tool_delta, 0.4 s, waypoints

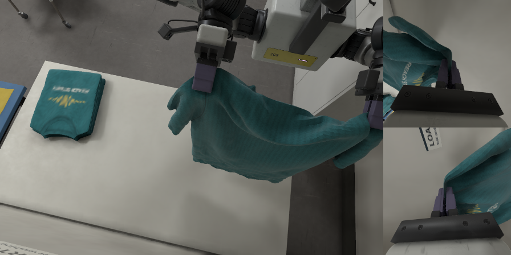R 37 423 241, -19 42 -89, 9 91 41, 3. L 374 422 166, -19 43 -88, -9 -91 -41, 4. Base. Camera 1138, 3 94 34, 100 -3 0

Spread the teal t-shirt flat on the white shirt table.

R510496523502499499497 L495504523498500500496
